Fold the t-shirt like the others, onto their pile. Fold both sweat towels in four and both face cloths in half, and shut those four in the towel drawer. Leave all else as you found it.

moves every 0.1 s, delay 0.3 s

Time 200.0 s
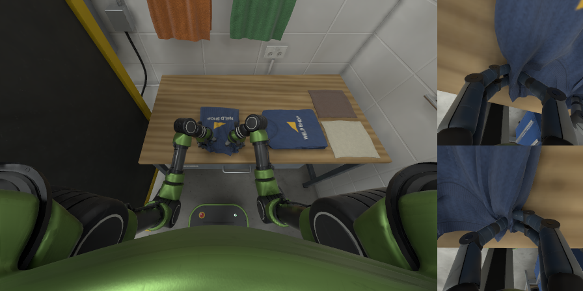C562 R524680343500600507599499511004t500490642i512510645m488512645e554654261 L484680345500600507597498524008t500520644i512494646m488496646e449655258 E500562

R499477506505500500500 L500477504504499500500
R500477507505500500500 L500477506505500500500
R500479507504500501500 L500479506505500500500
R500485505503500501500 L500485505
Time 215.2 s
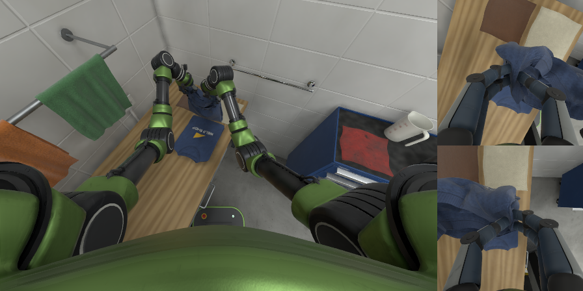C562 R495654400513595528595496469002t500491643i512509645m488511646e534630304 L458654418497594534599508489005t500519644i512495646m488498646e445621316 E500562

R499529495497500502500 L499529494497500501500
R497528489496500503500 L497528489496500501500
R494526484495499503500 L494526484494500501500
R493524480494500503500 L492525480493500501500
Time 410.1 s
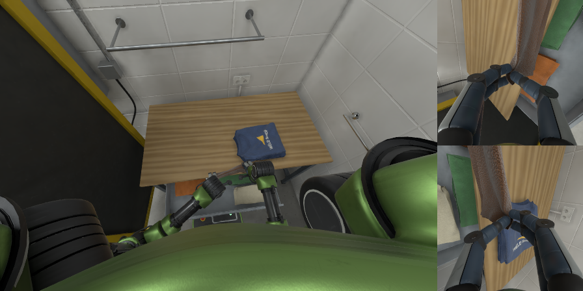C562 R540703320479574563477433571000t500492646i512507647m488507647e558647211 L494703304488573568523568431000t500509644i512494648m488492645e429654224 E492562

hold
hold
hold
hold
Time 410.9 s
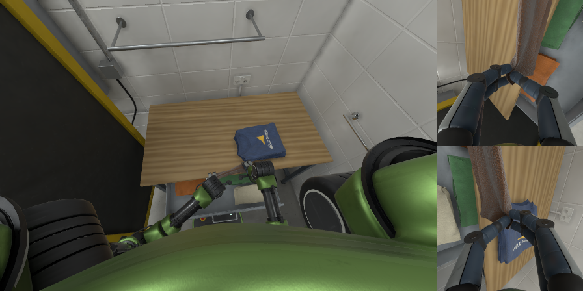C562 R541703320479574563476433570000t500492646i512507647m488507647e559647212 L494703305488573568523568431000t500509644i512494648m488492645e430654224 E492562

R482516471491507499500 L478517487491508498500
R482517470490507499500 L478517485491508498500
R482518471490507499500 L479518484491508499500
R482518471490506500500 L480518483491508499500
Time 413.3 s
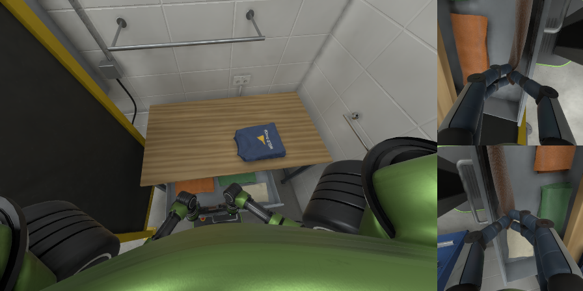C562 R517744272493598517487482598000t500491646i512506647m488507647e581650231 L469744265506598521513520403000t500509644i512494647m488493644e427648203 E492562

hold
L500500499
hold
hold
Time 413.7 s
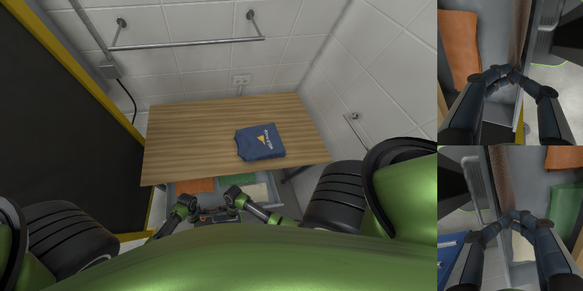C562 R518748270493599515487484598000t500491646i512506647m488507647e580650232 L469748263506598519513518402000t500509644i512494647m488493644e427649204 E492562

R500500500
hold
R500500501 L501500501
hold
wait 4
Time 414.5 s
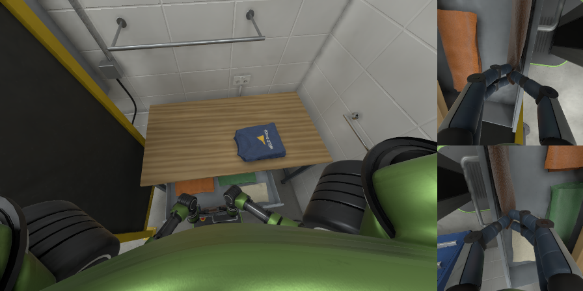C562 R518748270493599515487484598000t500491646i512506647m488507647e580650232 L469748264507598519513518402000t500509644i512494647m488493644e427649204 E492562

R500507503 L500506503
R500514506499500500500 L500513506
R500518510 L499517510499500500500
R500518513 L499518513
R499516516 L498516517
R498515518 L498515519
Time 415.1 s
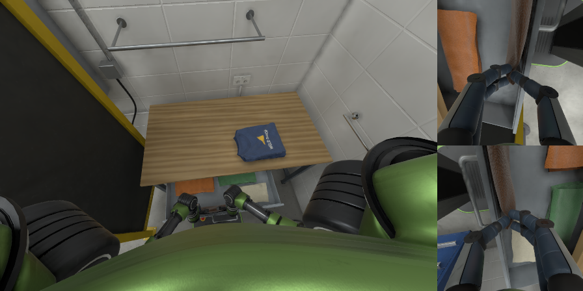C562 R518749271493599515487484598000t500491646i512506647m488507647e579651232 L469749264506598519513518403000t500509644i512494647m488493644e428649205 E492562

R497514520 L497513520
R497514521 L497513520
R497514521 L497514520
R498514520 L498514520
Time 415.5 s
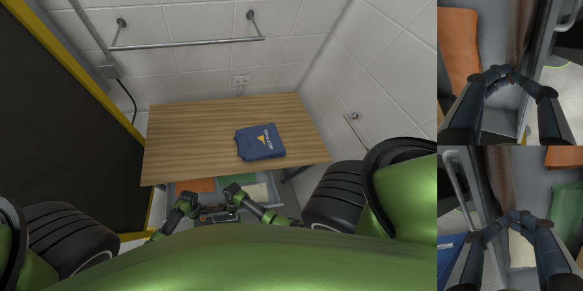C562 R517755275493599514487485598000t500491646i512506647m488507647e573653234 L469755269507598518513517402000t500509644i512494647m488493644e433651210 E492562

R498515519 L498515519
R498515519499500500500 L498515519499500500500
R498516518 L498516518
R498516518 L497516518
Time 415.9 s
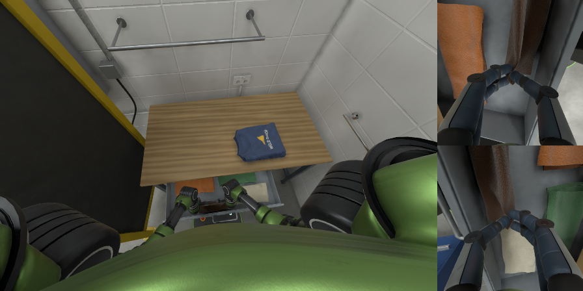C562 R517759282493599514487485598000t500491646i512506647m488507647e567654238 L468759275507598518513517402000t500509644i512494647m488493644e437654215 E492562

R498517517 L497517517
R498517516 L498517517
R497517516 L498517516
R498517516 L498518515
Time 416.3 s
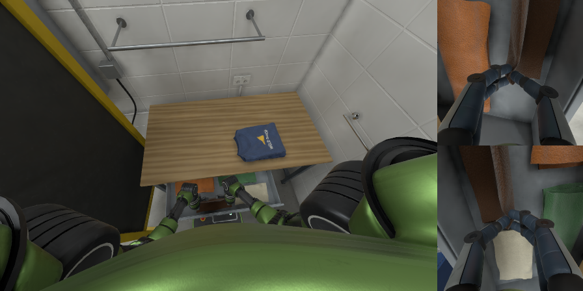C562 R516765288493599513487486598000t500491646i512506646m488506647e559656245 L467765282507598517513516402000t500509644i512494647m488493644e441655225 E492562

R498518515 L498518515
R499518514 L498518514
R499513510 L499513510
L499507505
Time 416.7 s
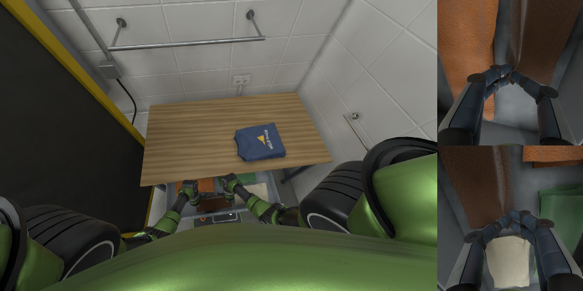C562 R515770293493599513487486598000t500491646i512506646m488506647e555656250 L467770286507598517513516402000t500509644i512494647m488493644e443656231 E492562

hold
hold
hold
hold
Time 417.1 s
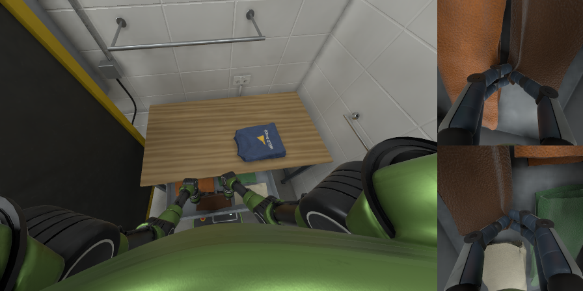C562 R515775296493599513487486598000t500491646i512506647m488506647e551656256 L466775290507598517513516402000t500509644i512494647m488493644e446656238 E492562

hold
Rt500517491 L500499500i500515493
R500499500t500509495i500495497m500495497 L500499500t500493496i500507495m500501499
R500498500t500495498i500508499m500508499 L500498500t500506500i500493499m500491502
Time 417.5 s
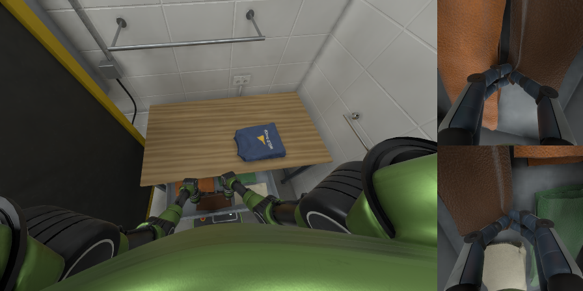C562 R515775297493599513487486598000t500491646i512506646m488506647e551656256 L466775290507598517513516402000t500509644i512494647m488493644e445656239 E492562

R500498501t500485500i500517500m500516500 L500498501t500514501i500483499m500484502
R500498501t500483500i500519500m500518500 L500498501t500517502i500481500m500483502
R500498501i500515501 L500497501m500489501
R500497501t500495500i500506500m500506500 L500497501t500505501i500493501
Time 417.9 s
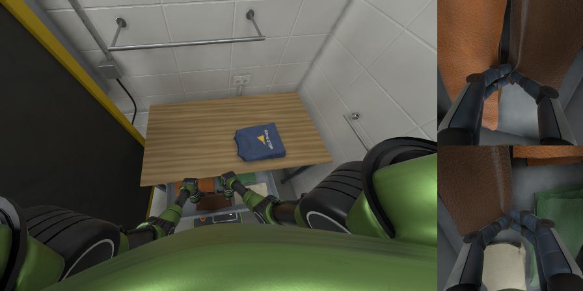C562 R515775297493599513487486598002t500490644i512508645m488509646e551656256 L466775290507598517513516402003t500511644i512492646m488489645e446656238 E492562

R500497501 L500497501t500501500i500498500
R500496500 L500497501
R500496500 L500496501
R500493500 L500493500
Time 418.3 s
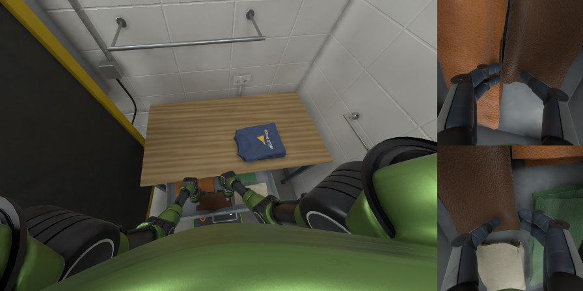C562 R515774297493599513487486598033t500475645i512524646m488524646e551656256 L466774291507598517513516402033t500526646i512476647m488476646e445656238 E492562

R500490500 L500490499
R500485499 L501485498
R500482498 L501482497
R501485497 L501485497
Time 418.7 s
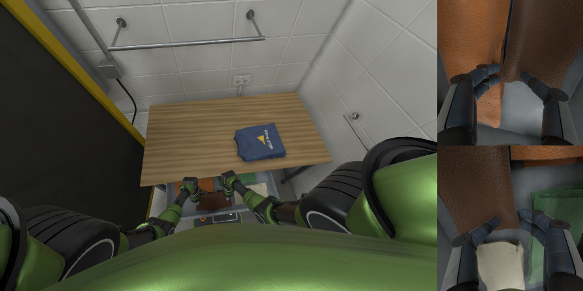C562 R515773297493599513487486598032t500475645i512524646m488524646e552656255 L466772291507598517513516402032t500525645i512476646m488476646e445656237 E492562

hold
hold
L500498500
hold
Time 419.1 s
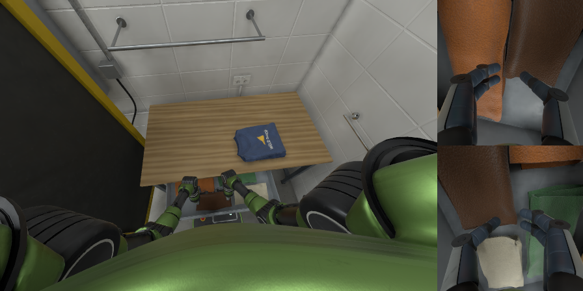C562 R515768297493599513487486598032t500475645i512524646m488524646e554656251 L466768291507598517513516402032t500525645i512476646m488476646e444656233 E492562

hold
hold
hold
hold
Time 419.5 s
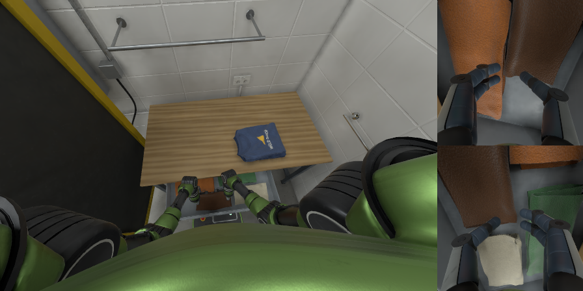C562 R515767297493599513487486598032t500475645i512524646m488524646e554656251 L466767291507598517513516402032t500525645i512476646m488476646e444656233 E492562

R500499498
hold
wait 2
R500486497504500500500 L498487497501500501500
R499473494509500500500 L496474495503500501500
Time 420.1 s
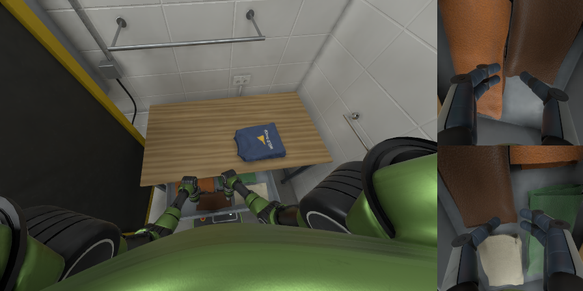C562 R515767297493599513487486598032t500475645i512524646m488524646e555656251 L466767291507598517513516402032t500525645i512476646m488476646e444656233 E492562

R499463491513500500500 L493464492505500502500
R499461488515500501500 L491461489506500502500
R500463488516500501500 L490461488506500503500
R499466488517501501500 L488463488506499503500
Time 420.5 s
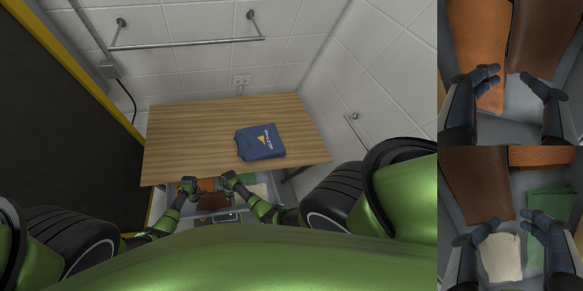C562 R515761295493598520487479597032t500475645i512524646m488524646e560656244 L465761290506598519513518403032t500525645i512476646m488476646e443656226 E492562

R499469488517501501500 L486465487506499503500
R499471488517501501500 L484466485505499503500
R499472487517501502500 L481467484505499504500
R499474487517501502500 L479468482505499504500
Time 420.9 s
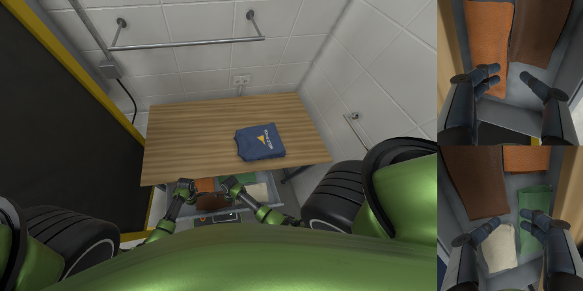C562 R514751294493593535488465593032t500475645i512524646m488524646e568654237 L462751288503597525512524404032t500525645i512476646m488476646e440654218 E492562

R499477486517500501500 L477470480506499504500
R499479485517500501500 L475472479506499503500
R499482485517500501500 L473473477506499504500
R499485486516501502500 L472476478505499504500
